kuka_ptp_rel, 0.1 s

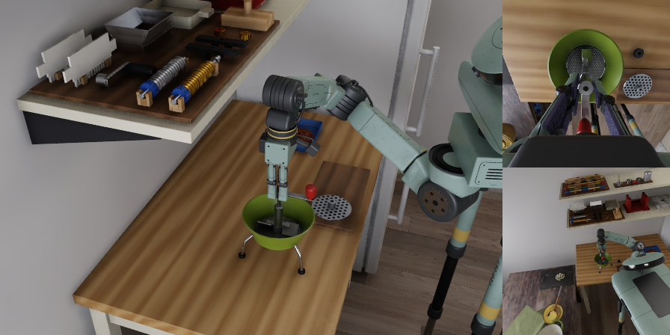R joints 45 111 -61 101 -62 113 -99, 639 74 204, 0 0 -100, -25 -97 0, 24. Torso joints 556. Base. Camera 638 1049 945, 6 -82 -57, -100 -7 0

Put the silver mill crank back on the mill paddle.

PTP_REL {A1 0.10, A2 -0.25, A3 -0.16, A4 0.43, A5 -0.15, A6 -0.25, A7 0.15}
GRIP(0.0)
